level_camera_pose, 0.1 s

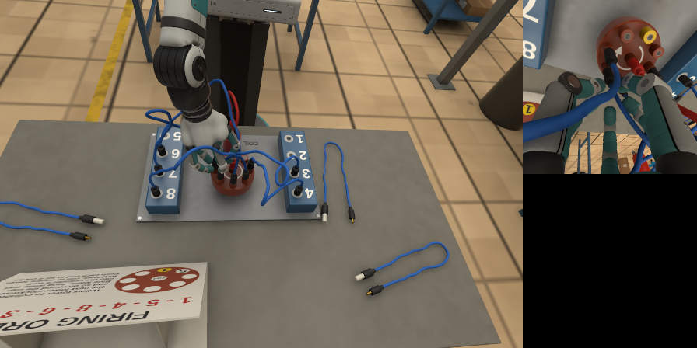R -39 570 394, 24 97 -9, 88 -26 -39, 31, tips 0 -23 147, 22 -7 147, 15 21 148, -13 18 147, -22 -7 147. Base. Camera 1537, 10 84 54, 99 -12 0
R490642348524597491588474461031t500500500i500500500m500500500r500500500l500500500 B500500500

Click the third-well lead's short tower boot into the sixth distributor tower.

R489638348524597491589474461031t500500501m500499499
